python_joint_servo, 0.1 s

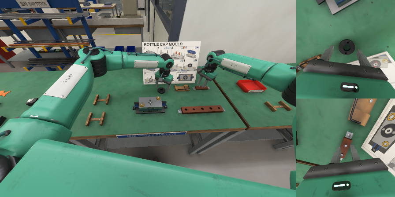R joints 93 32 -107 64 -81 78 -103, 747 -280 48, 0 0 -100, 73 69 0, 32. L joints 92 11 -104 72 95 -77 39, 671 2 35, 0 0 -100, 36 93 0, 77. Torso joints 607. Camera 133 12 544, 63 11 -77, 17 -98 0
right.servo_j([1.631, 0.557, -1.860, 1.113, -1.415, 1.363, -1.792])
right.gripper.move(0.032)
left.servo_j([1.597, 0.192, -1.809, 1.253, 1.665, -1.350, 0.680])
left.gripper.move(0.077)
torso.move(0.607)

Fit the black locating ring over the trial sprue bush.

right.servo_j([1.632, 0.555, -1.859, 1.115, -1.415, 1.364, -1.789])
left.servo_j([1.597, 0.197, -1.809, 1.258, 1.664, -1.350, 0.680])
